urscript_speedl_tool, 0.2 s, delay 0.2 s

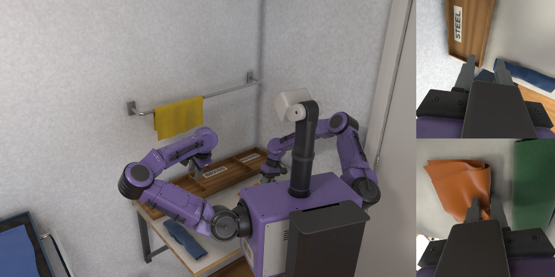R 238 974 1384, -26 95 -18, 78 31 55, 20. L -78 769 1222, -24 91 35, 52 43 -74, 36. Base. Camera 1001, -1 45 89, 100 3 0

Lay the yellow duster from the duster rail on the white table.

speedl(in_tool([-0.003, 0.029, -0.029, -0.13, 0.01, 0.00]), a=5) # right
rq_move(202) # right
speedl(in_tool([0.000, 0.000, 0.000, 0.00, 0.00, 0.00]), a=5) # left
rq_move(156) # left
set_base([0.000, 0.000, 0.00])
